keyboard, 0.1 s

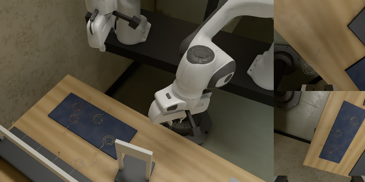R -97 520 620, 3 100 -5, -21 -4 -98, 80. L 124 717 432, -13 99 -10, -92 -15 -36, 12. Camera 851, 0 79 61, 100 1 0

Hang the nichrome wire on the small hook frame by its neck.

L> a4 f18 s1 i1 e6 l2
